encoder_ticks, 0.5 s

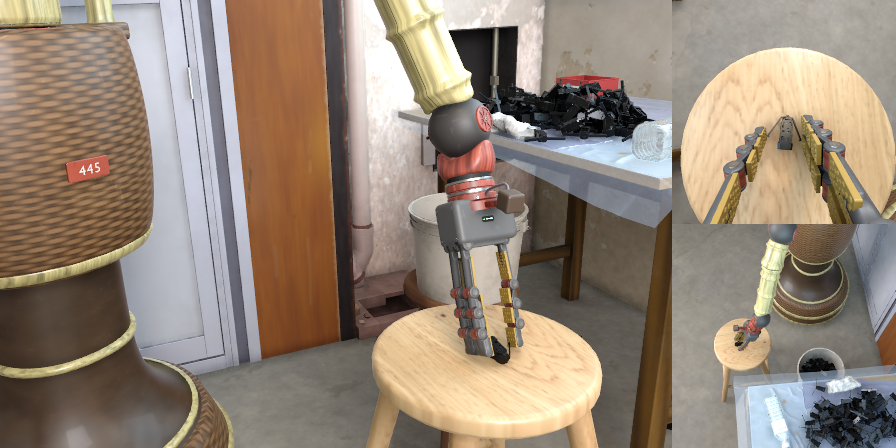R joints -29 74 15 67 121 -24 110, 687 254 476, 32 -23 -92, -45 -89 6, 45. Torso joints 144. Camera 977 -405 871, -61 73 -32, 78 63 -5
1716,2892,2222,2805,3423,1770,3301,45,144

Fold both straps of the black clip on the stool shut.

1716,2895,2219,2804,3429,1768,3295,33,144
